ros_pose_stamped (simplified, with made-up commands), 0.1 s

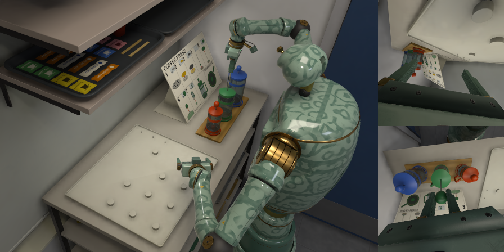R 410 -339 314, 2 -2 -100, -14 99 -3, 25. L 375 109 110, 48 -74 -47, 84 54 1, 110. Base. Camera 4 1010 1165, 30 -68 -66, -89 -46 6
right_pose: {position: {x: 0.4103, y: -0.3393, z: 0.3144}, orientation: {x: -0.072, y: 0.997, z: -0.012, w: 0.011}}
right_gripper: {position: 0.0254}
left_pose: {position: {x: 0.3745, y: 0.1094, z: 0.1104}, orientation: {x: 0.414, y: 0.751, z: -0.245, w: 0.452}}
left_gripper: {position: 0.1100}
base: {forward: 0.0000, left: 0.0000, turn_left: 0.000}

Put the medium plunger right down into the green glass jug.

right_pose: {position: {x: 0.4106, y: -0.3394, z: 0.2860}, orientation: {x: -0.071, y: 0.997, z: -0.010, w: 0.013}}
right_gripper: {position: 0.0156}
left_pose: {position: {x: 0.3745, y: 0.1093, z: 0.1105}, orientation: {x: 0.414, y: 0.751, z: -0.245, w: 0.453}}
